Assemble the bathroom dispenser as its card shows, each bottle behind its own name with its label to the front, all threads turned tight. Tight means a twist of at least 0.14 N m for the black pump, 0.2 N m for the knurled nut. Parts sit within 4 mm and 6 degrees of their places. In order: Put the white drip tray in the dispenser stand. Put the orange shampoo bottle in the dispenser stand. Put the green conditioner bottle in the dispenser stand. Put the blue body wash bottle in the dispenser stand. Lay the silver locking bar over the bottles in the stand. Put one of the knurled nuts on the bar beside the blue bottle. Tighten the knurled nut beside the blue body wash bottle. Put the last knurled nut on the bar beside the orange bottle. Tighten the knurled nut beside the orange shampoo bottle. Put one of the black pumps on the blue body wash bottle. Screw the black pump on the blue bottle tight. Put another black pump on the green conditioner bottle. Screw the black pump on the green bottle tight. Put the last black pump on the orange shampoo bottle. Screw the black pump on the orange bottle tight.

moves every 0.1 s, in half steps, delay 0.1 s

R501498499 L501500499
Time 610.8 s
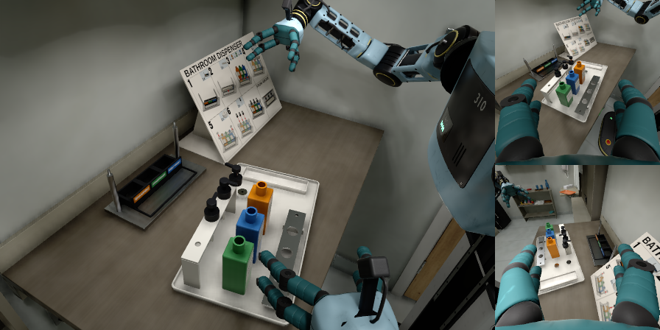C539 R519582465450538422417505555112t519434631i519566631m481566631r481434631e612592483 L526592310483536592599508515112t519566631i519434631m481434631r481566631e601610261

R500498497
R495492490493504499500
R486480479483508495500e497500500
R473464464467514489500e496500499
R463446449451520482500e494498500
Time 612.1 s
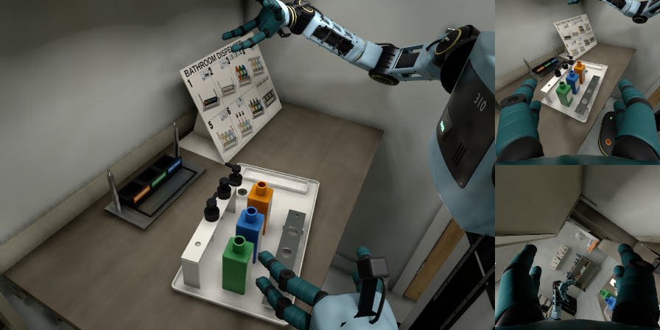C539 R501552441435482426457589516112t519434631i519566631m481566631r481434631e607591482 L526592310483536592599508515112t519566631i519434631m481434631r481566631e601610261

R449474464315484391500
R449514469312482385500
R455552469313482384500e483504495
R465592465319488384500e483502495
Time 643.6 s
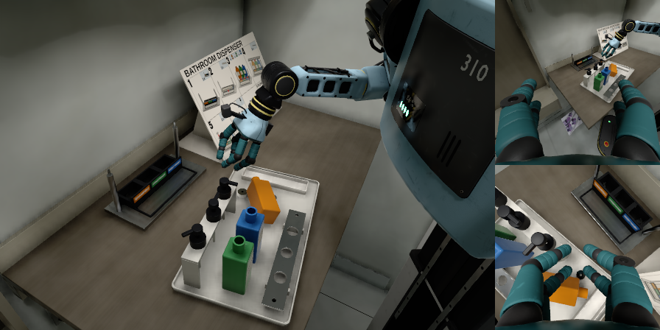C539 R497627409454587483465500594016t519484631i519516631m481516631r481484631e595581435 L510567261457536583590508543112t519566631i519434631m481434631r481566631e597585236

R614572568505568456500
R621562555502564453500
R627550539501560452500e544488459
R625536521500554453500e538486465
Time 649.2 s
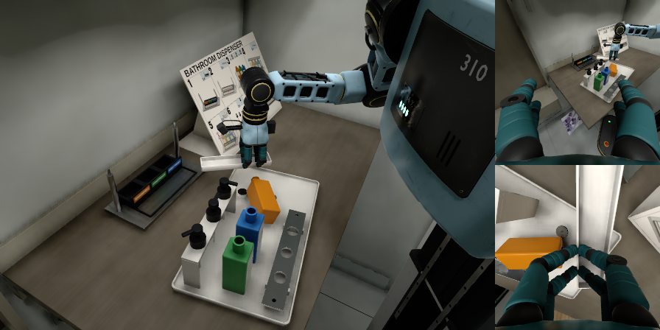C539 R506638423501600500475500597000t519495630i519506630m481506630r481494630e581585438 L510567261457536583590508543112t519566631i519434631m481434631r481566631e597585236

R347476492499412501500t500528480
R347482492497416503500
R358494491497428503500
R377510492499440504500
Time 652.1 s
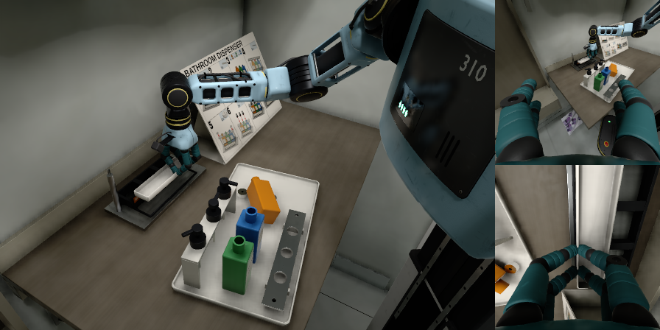C539 R463643420499600501412498548000t519495630i519506630m481506630r481494630e539584435 L510567261457536583590508543112t519566631i519434631m481434631r481566631e597585236

R501512499
R501514499
R501514501
R501514501
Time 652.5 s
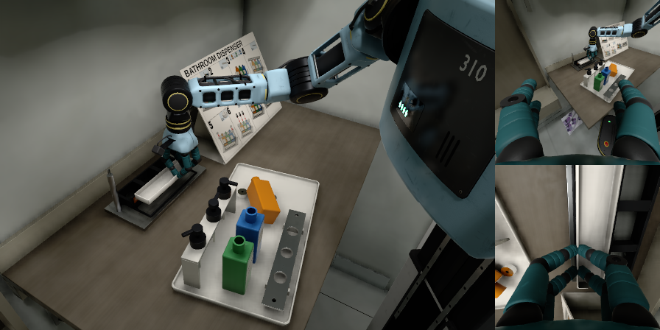C539 R463645420499600501412498548000t519494630i519506630m481506630r481494630e539584434 L510567261457536583590508543112t519566631i519434631m481434631r481566631e597585236

R501512501
R501512501
R501512501
R501514501
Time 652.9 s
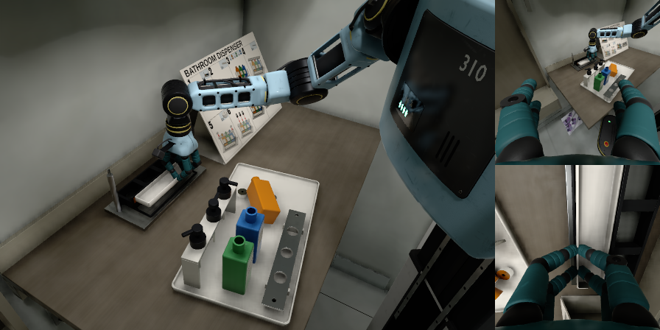C539 R463647420499600501412498548000t519494630i519506630m481506630r481494630e539585434 L510567261457536583590508543112t519566631i519434631m481434631r481566631e597585236

R503514500
R501514499
R500514500
R500512500
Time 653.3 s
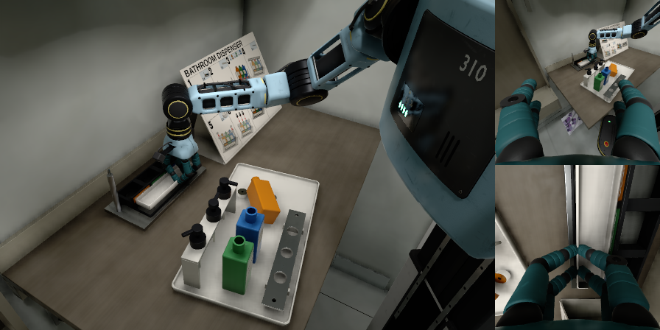C539 R463650420499600501412498548000t519495630i519506630m481506630r481494630e539585433 L510567261457536583590508543112t519566631i519434631m481434631r481566631e597585236

R501512501
R501514501
R501514501
R501514501
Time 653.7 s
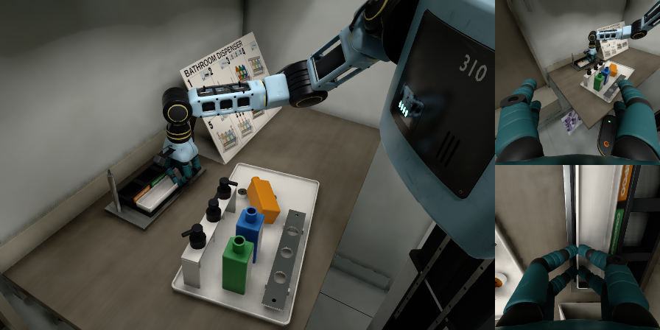C539 R463652420499600501412498547000t519494630i519506630m481506630r481494630e539586432 L510567261457536583590508543112t519566631i519434631m481434631r481566631e597585236

R501498501
hold
R501498501
hold
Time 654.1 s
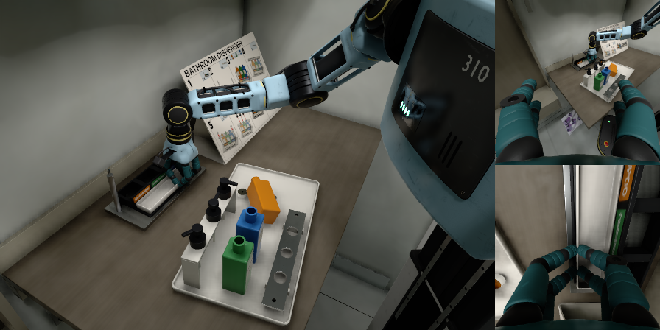C539 R463653420499600502412498547000t519494630i519506630m481506630r481494630e538586432 L510567260457536583590508543112t519566631i519434631m481434631r481566631e597585236

hold
hold
R500498500
R499498501
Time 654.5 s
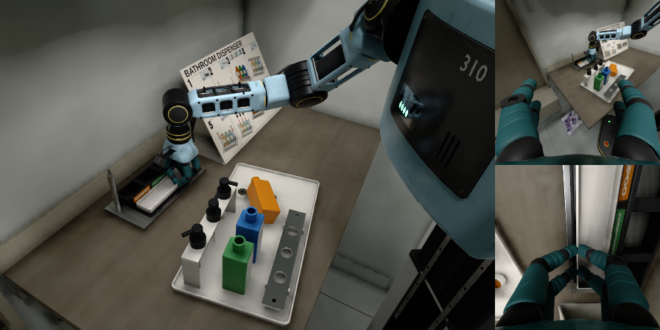C539 R463652420498600501412498547000t519494630i519506630m481506630r481494630e539586432 L510567261457536583590508543112t519566631i519434631m481434631r481566631e597585236

hold
R499498501499500501500
R500498500
hold
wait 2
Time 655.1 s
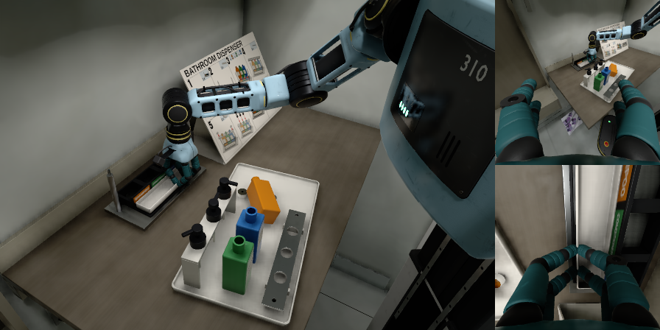C539 R463652420498600501412498547000t519494630i519506630m481506630r481494630e538586432 L510567261457536583590508543112t519566631i519434631m481434631r481566631e597585236

R501502501500500500500
R501506501
R500508500
R501510501
R501510501
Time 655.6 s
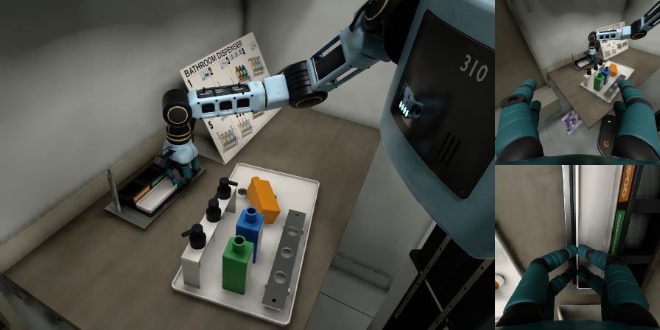C539 R463653420498600501412498547000t519494630i519506630m481506630r481494630e538586432 L510567260457536583590508543112t519566631i519434631m481434631r481566631e597585236

R501500501
hold
Rt500527482m500460463
hold
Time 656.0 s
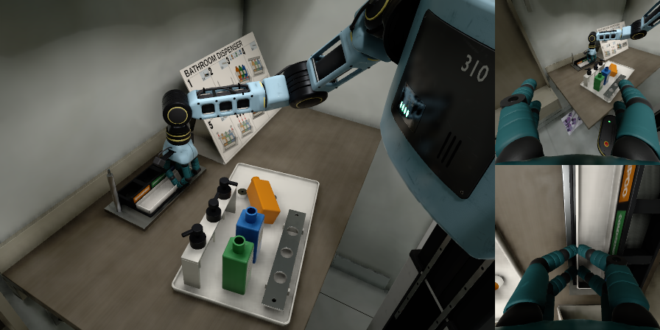C539 R463653420498600501412498547000t519494630i519506630m481506630r481494630e538586431 L510567260457536583590508543112t519566631i519434631m481434631r481566631e597585236

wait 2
Rt500525484i500462467m500462468r500537469
Rt500512494i500480488m500480489r500520489
Rt500499500i500501500m500501500r500499500
Rt500497500i500503500m500503500r500497500
Rt500496500i500504500m500504500r500496500
hold
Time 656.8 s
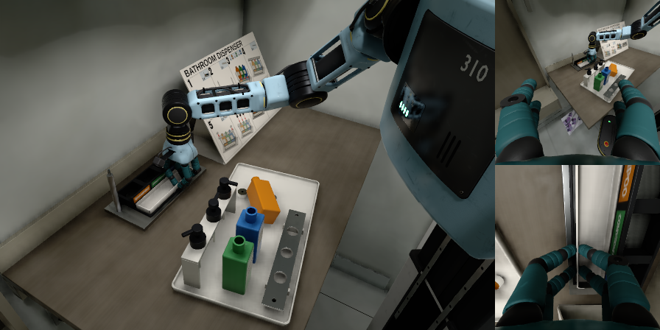C539 R463653420498600501412498547002t519491630i519509631m481509631r481491631e538586431 L510567260457536583590508543112t519566631i519434631m481434631r481566631e597585236

hold
Rt500499500i500502500r500499500
Rt500498500m500502500r500498500
Ri500502500
Rm500502500
Rt500499501r500499501
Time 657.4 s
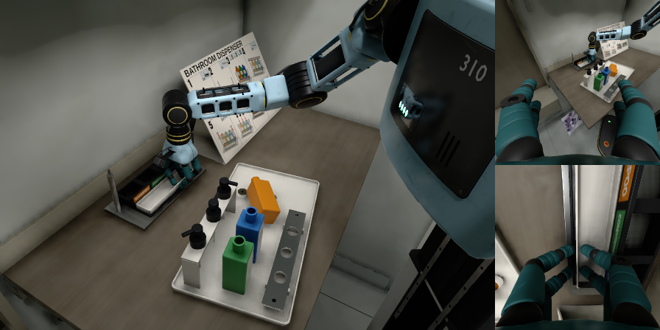C539 R463653420498600501412498547009t519488630i519513631m481512631r481488630e538586432 L510567261457536583590508543112t519566631i519434631m481434631r481566631e597585236

hold
hold
Rr500499500
hold
hold
R503498503
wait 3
